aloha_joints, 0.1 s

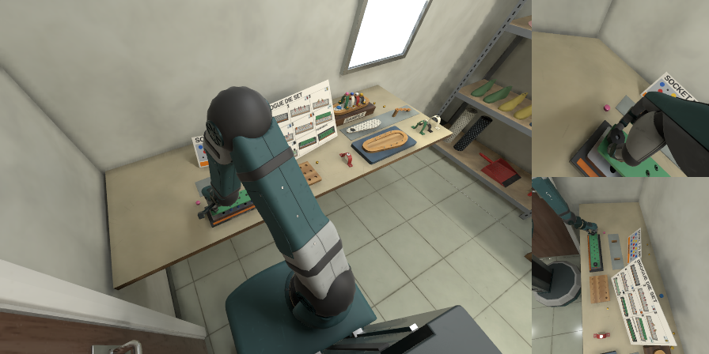R joints -19 36 130 -24 10, 497 172 871, -2 10 -99, 98 20 0, 12, tips 11 27 123, 15 64 125, 7 45 62. Torso joints 676. Base. Head -23 52. Camera 10 144 1621, 57 -24 -79, -38 -92 0
[-0.331, 0.631, 2.273, -0.419, 0.168, 0.13, 0.011, 0.027, 0.123, 0.015, 0.064, 0.125, 0.007, 0.045, 0.062, 0.676, 0.000, 0.000, 0.000, -0.395, 0.907]

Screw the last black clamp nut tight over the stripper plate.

[-0.315, 0.633, 2.294, -0.456, 0.316, 0.00, 0.021, 0.045, 0.118, 0.018, 0.043, 0.118, 0.007, 0.045, 0.062, 0.676, 0.000, 0.000, 0.000, -0.393, 0.908]
